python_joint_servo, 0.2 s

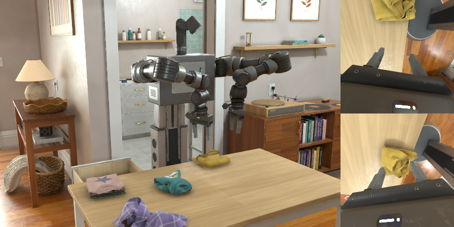R joints 98 10 -107 125 -68 -3 89, 369 -60 953, -3 8 -100, -91 -42 0, 68. L joints 99 26 -112 141 -67 -9 101, 338 170 952, -2 -9 -100, -98 18 0, 68. Torso joints 780. Base. Camera 1855 -1007 1445, -87 45 -21, 46 89 -1
right.servo_j([1.706, 0.175, -1.869, 2.186, -1.179, -0.049, 1.546])
right.gripper.move(0.068)
left.servo_j([1.737, 0.458, -1.962, 2.469, -1.167, -0.166, 1.767])
left.gripper.move(0.068)
torso.move(0.780)
base.move(0.000, 0.000, 0.000)

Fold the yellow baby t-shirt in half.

right.servo_j([1.681, 0.181, -1.872, 2.227, -1.170, -0.118, 1.634])
right.gripper.move(0.071)
left.servo_j([1.711, 0.425, -1.958, 2.469, -1.160, -0.215, 1.821])
left.gripper.move(0.076)
